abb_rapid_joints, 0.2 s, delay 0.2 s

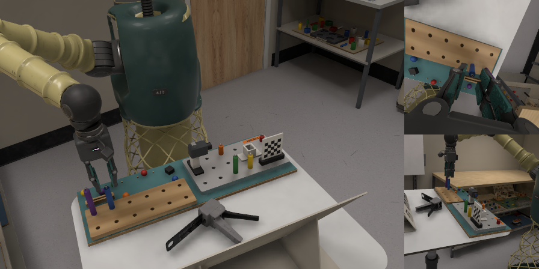R joints 133 36 51 97 -57 -77 32, 763 -188 136, 0 1 -100, 22 -97 -1, 30. Torso joints 565. Camera 1524 -30 785, -80 11 -59, 18 98 -6
MoveAbsJ [132.8,35.7,50.6,96.6,-56.7,-77.0,32.0], vmax, fine, tool0;
g_MoveTo 29.9;
Set_torso [565.1];

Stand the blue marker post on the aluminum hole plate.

MoveAbsJ [132.8,35.6,50.3,96.6,-57.0,-76.9,32.1], vmax, fine, tool0;
